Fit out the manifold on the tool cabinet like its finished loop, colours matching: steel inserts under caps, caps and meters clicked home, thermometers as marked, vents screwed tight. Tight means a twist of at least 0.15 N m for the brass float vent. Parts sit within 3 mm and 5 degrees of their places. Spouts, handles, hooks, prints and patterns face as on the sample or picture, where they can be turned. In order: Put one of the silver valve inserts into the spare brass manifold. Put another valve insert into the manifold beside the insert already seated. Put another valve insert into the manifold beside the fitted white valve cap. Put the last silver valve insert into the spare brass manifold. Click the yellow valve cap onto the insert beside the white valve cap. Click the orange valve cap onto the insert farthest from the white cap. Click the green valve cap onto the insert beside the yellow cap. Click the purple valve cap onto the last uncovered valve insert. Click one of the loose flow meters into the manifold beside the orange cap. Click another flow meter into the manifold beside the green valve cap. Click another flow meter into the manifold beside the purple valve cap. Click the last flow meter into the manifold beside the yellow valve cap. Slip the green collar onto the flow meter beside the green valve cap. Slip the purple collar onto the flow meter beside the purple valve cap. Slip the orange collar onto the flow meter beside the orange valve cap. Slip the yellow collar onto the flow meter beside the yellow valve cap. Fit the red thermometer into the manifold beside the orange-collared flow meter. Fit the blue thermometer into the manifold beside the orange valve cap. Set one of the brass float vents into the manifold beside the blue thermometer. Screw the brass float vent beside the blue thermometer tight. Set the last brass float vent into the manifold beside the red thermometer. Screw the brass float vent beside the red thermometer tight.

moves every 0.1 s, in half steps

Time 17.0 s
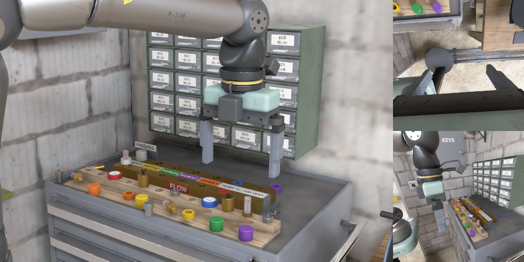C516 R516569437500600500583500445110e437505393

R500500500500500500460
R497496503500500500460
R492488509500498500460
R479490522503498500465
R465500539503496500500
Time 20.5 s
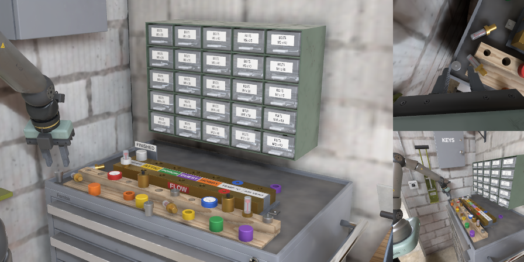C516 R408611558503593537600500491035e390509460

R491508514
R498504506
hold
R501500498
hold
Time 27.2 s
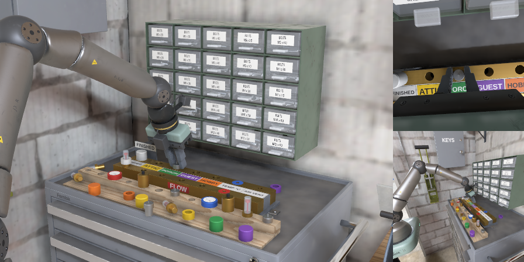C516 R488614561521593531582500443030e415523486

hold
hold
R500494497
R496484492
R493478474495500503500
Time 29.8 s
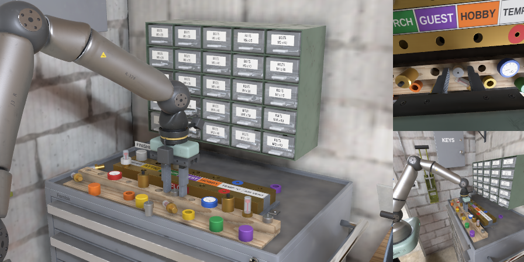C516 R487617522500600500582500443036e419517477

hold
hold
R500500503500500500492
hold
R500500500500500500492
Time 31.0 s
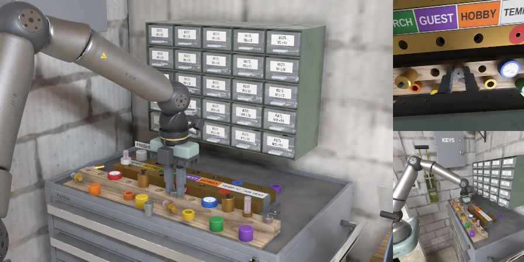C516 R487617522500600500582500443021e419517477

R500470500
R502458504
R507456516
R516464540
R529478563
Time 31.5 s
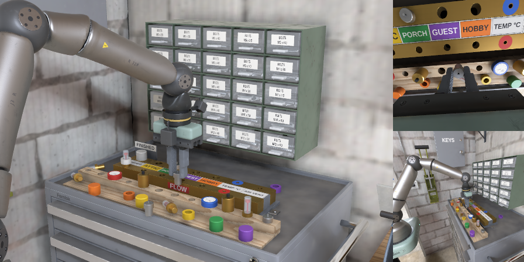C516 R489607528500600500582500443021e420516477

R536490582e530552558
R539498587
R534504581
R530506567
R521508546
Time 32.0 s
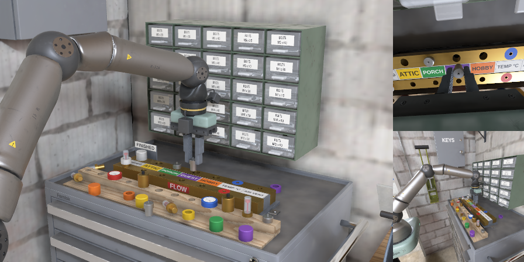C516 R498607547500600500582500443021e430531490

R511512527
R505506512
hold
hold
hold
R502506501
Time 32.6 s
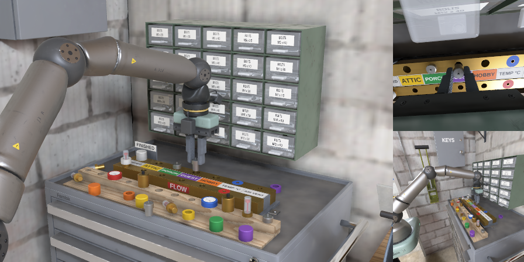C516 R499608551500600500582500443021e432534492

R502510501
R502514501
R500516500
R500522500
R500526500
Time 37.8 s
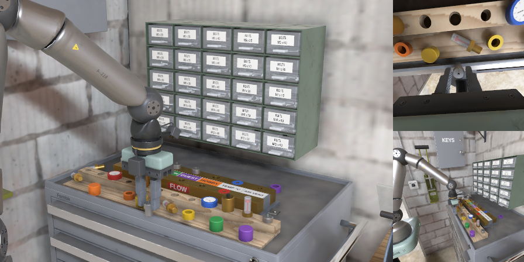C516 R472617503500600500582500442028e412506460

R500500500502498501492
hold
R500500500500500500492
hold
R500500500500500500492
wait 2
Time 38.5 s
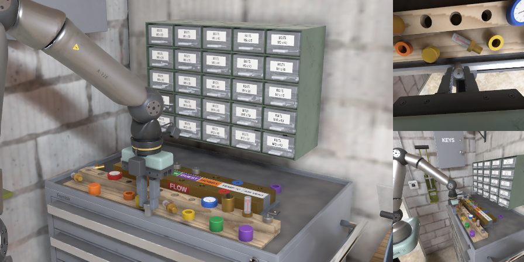C516 R472617503500600500582500443021e412506460

R500488500
R501476506
R501468521
R500466541
R502464564
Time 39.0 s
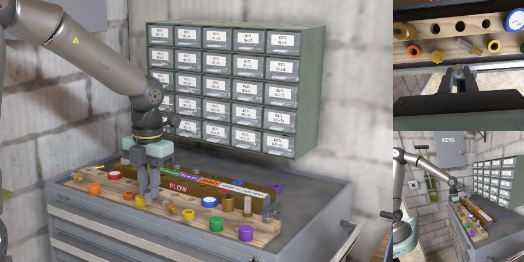C516 R473610508500600500582500443021e412506459

R503466581
R503472591
R502476595e496536561
R503482596
R502490598
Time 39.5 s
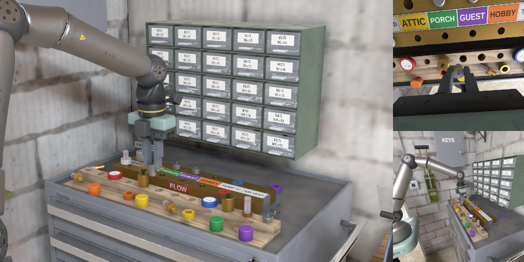C516 R473603530500600500582500443021e411514474

R502496598
R502502598
R502510598
R503516593
R504518579
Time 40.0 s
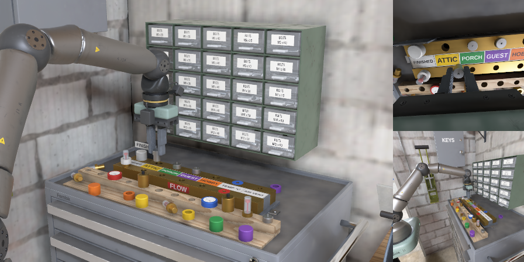C516 R474604559500600500582500443021e417529491

R503520562
R501518540
R499516523
hold
R502502501
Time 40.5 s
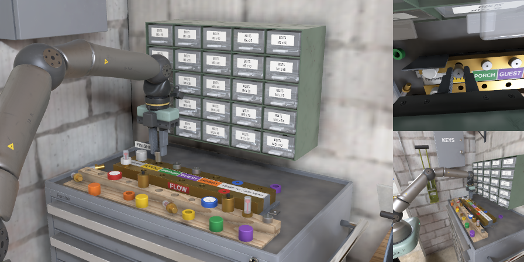C516 R474608569500600500582500443021e421538497

hold
hold
R500504500
R500510500
R500516500
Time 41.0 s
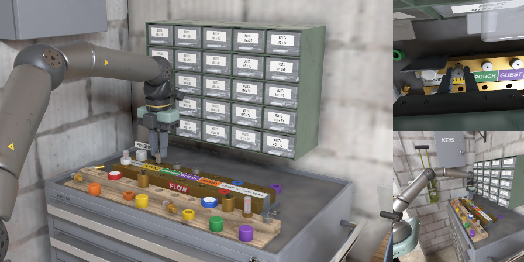C516 R474610569500600500582500443021e421538497

R500518500e494510508
R500518500
R499522502
R499532502
R499540502
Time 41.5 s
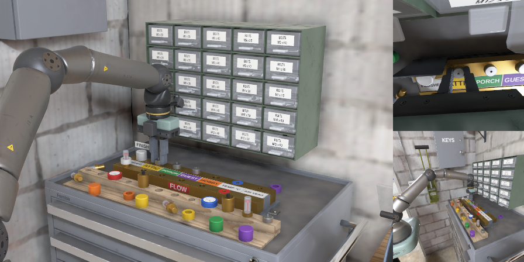C516 R474615569500600500582500443021e420540499

R500536500
R500544500
R500546500
R499542502
R499532502
R500522500
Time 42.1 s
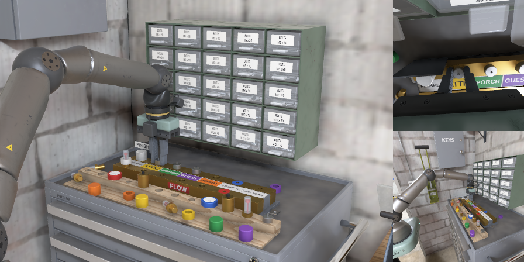C516 R474615569500600501582500443021e420540499

R500510500
R500500500
R500498500
hold
hold
R500498500500502500510
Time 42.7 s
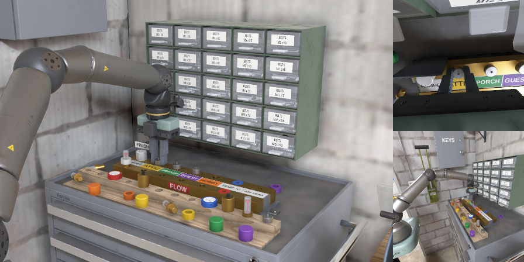C516 R474615569500600500582500443021e420539499

hold
hold
hold
R500494500
R501480498
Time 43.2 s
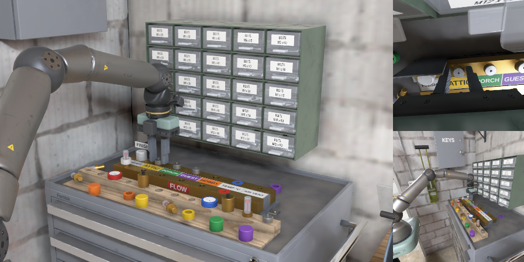C516 R474613569500600500582500442031e420539498

R512470486
R525470466
R540478445
R554488428e510468475
R563492417
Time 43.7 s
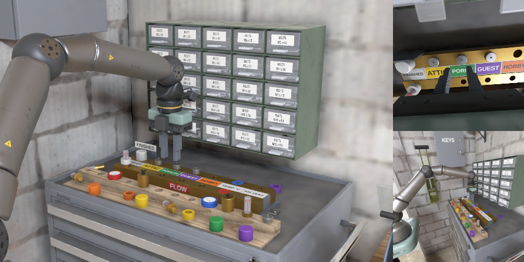C516 R485607556500600501582500442031e422532493

R566494414
R564494413
R564494413
R566494414497500500505e526482475
R566494414e528486479
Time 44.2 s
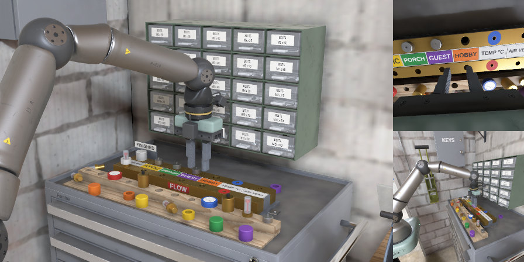C516 R502606532500600500582500442031e429524484

R565496416e530486476
R566494414e532488474
R567494413e535492474
R564494413e536494475
R564494413e538496477
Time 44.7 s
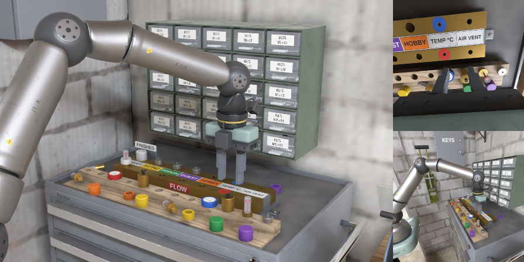C516 R520604508499600500582500442036e438522478

R566494414e540498476
R562496419e541500479
R557496425e539504481
R546510442e534508487
R532530459e528512495
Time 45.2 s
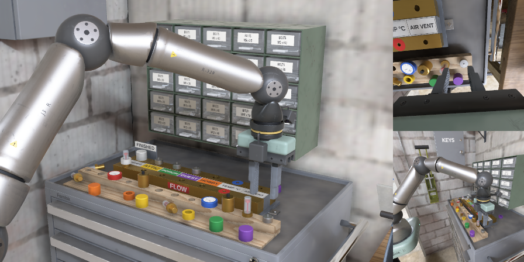C516 R535604490499600500582500442036e449522472

R518540476e519512503
R507534488e511510506
R503522497
hold
hold
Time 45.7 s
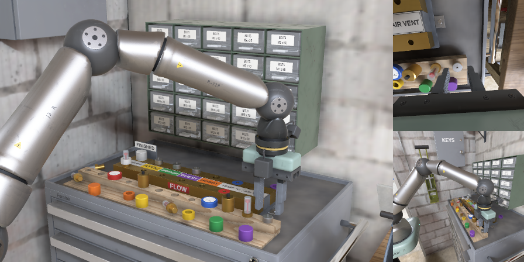C516 R537611486499600500582500442036e452525473

R499500502
hold
hold
R499508502
R499518504501498498500
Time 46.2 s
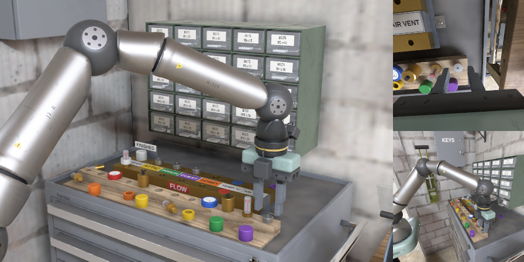C516 R537613487500600500582500442036e452525473

R499524504
R499522502
R500516500
R500510500
R500506500
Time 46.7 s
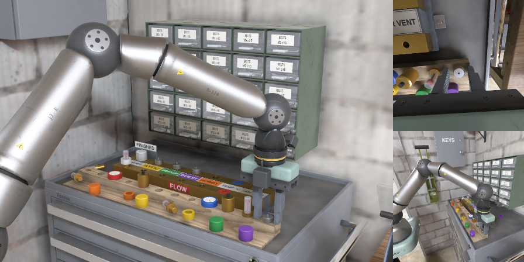C516 R537617487500600500582500443036e453526474

hold
hold
R500500500500500500492
hold
hold
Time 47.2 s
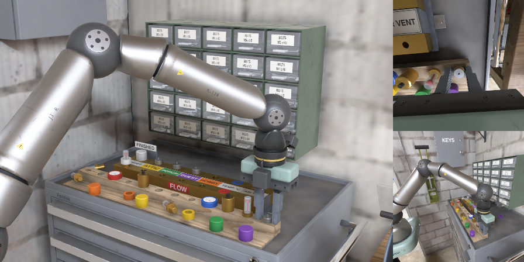C516 R537617487500600500582500443028e453526474

R500500500500500500492
hold
R500500500500500500492
hold
R500500500500500500492
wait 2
R500486500
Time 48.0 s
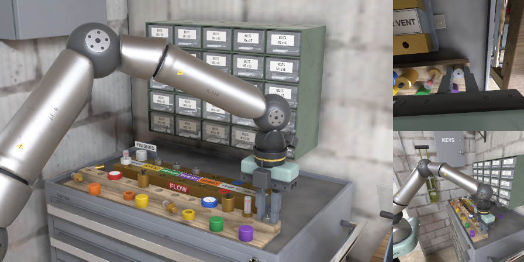C516 R537617487500600500582500443021e453526474

R500472500
R499458502
R495450509
R487454528
R479462550
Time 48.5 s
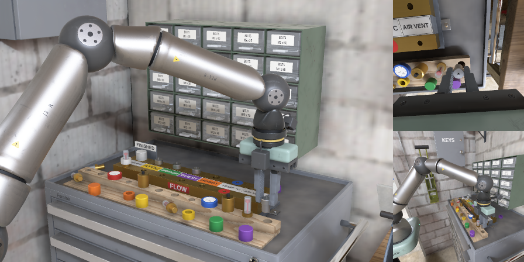C516 R535607490500600500582500443021e450523472

R471478569e476506522
R463492581e476512529
R460502589e477514531
R460504592e480516530
R459506593e482518532
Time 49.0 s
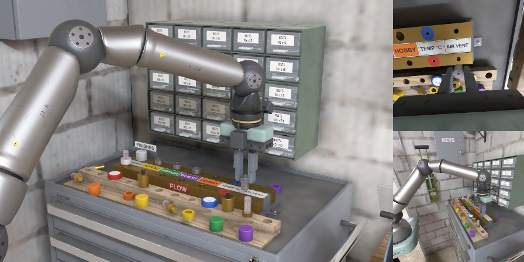C516 R526604512500600500582500443021e444526479

R459506593e483522533
R460506589e486524533
R461508587502500501500e487526531
R466508576
R473510561
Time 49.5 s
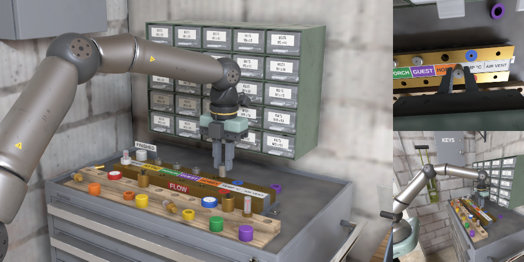C516 R515606536500600500582500443021e440532488

R481512542
R490510525
R497506510
hold
R500500500
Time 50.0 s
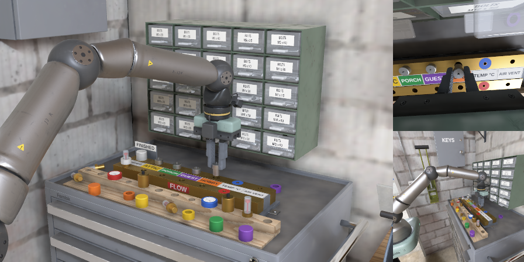C516 R512608542500600500582500443021e439535491

hold
hold
R501504498
R503510500
R502516501
R500518500
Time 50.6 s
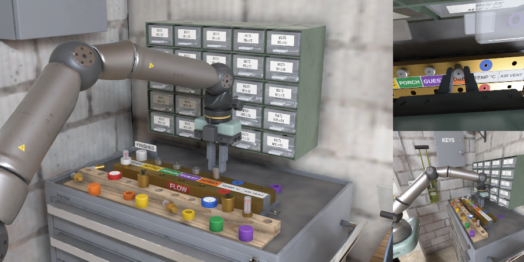C516 R513610542500600500582501443021e440536491

R498520499
R500524500
R500532500
R501538498
R501536498
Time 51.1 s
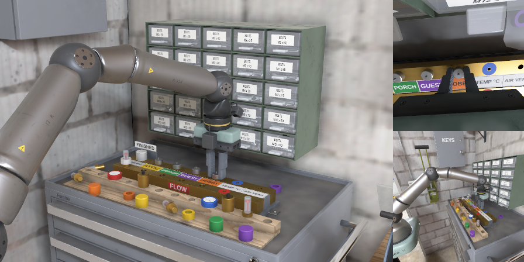C516 R512615542500600501582501443021e440537492

R501544498
R500544500
hold
R500534500
R501522498
R501510498
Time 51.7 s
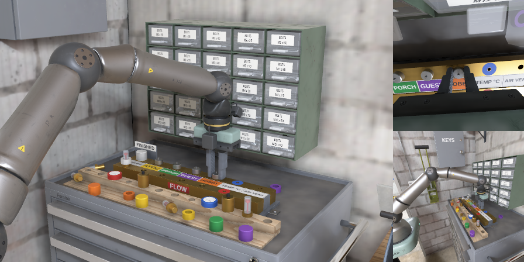C516 R512615542500600501582500443021e440537492

R501500498
R501498498
Re495504506
hold
hold
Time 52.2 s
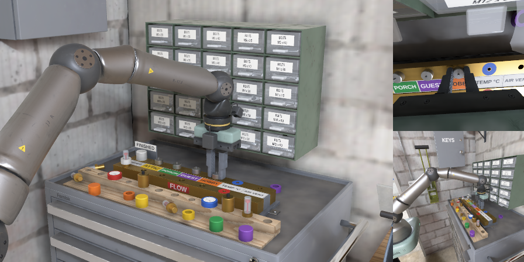C516 R512615542500600501582501443021e439537492

R501498498498500499510
hold
R498498499500500500500
R496490499
R488478495
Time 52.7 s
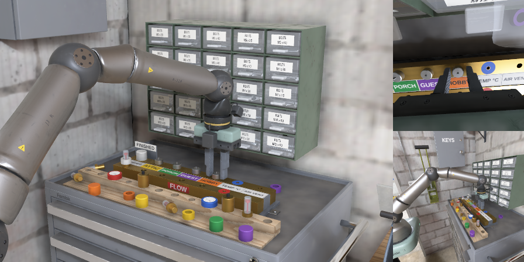C516 R512614542500600500582500443031e439536492

R469476484
R445482472
R427492463
R418500458500500500513
R413506454
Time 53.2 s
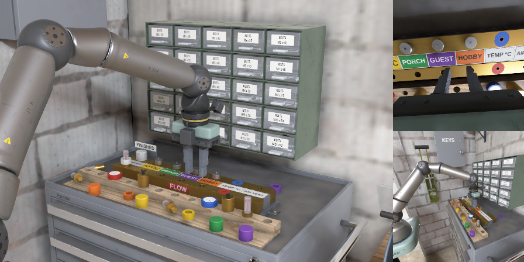C516 R497610534500600501582500443040e426524484

R410508451
R412510453e440458453
R415510455
R423510462
R439510467
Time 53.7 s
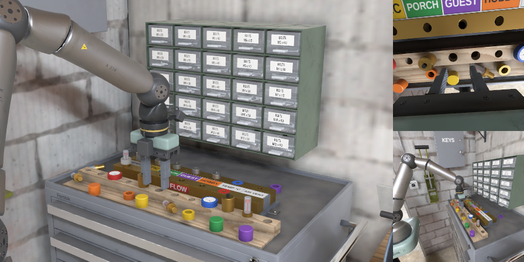C516 R473613522500600501582500443044e411512471

R460512480
R476512488
R489508494
hold
hold
hold
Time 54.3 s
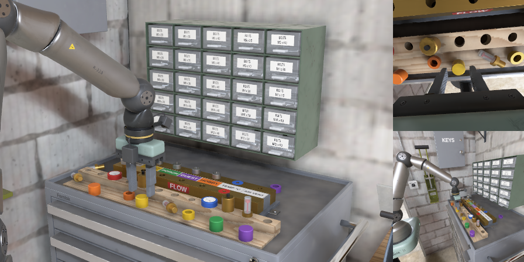C516 R467615519500600500582500443044e409509467

R500512500
R500524500
R500530500
R500528500
R500520500
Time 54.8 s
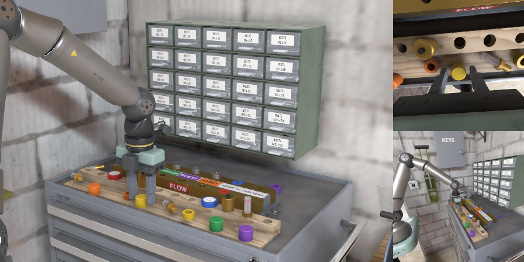C516 R467621519500600500582500443044e410511470

R500514500
hold
hold
R500500500500500500493
hold
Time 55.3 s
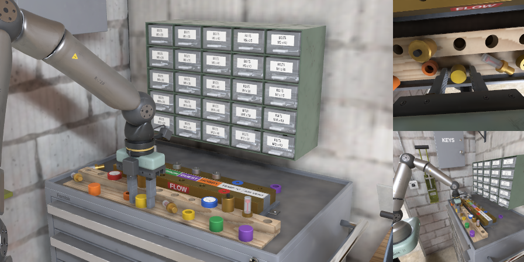C516 R467622518500600500582500443037e410512471

R500500500499500502493
hold
R500500500500500500493
hold
R500500500500500500493
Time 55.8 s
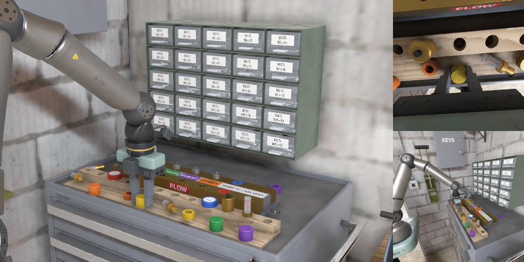C516 R467622519500600500582500443029e410512471

R500500500500500500504
hold
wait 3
R500486500
R500470503
R499454507e490490484
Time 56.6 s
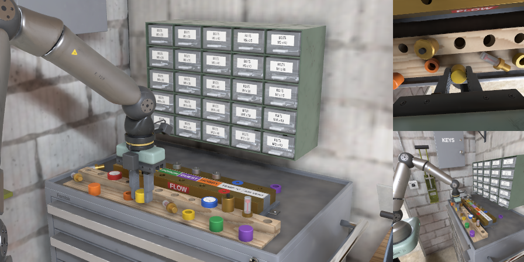C516 R467618519500600500582500443029e410511469

R503444515
R504442532
R507448550
R510466573
R514484590
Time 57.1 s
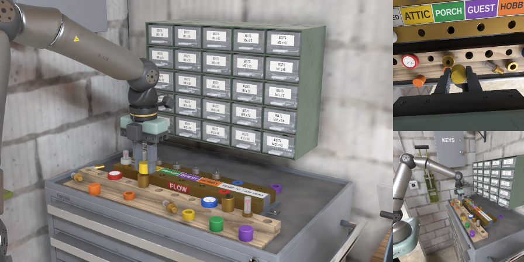C516 R469605532500600500582500443029e409512471

R515498598
R514504602e515558572
R514508602e519564571
R513510600e527566564
R514510587
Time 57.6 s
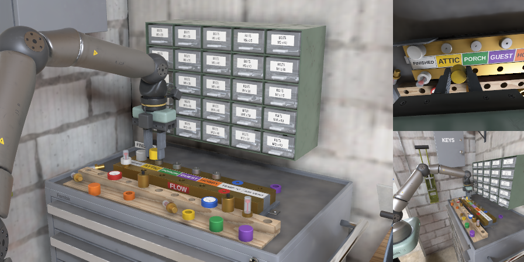C516 R473606560500600499582500443029e415529491

R510510573
R506512549
R503512528
R501506511
R502502504
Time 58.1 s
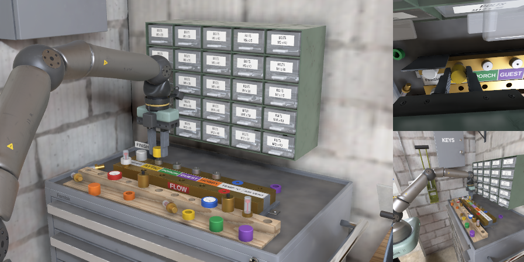C516 R474609569500600500582500443029e420538498

hold
hold
R500506497
R500510497
R500512500
R500514500
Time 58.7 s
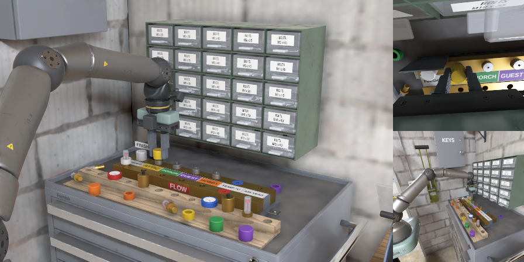C516 R474610569500600500582500443029e420538498

R500516500
R500518500
R500520500
R500522500
R500528500
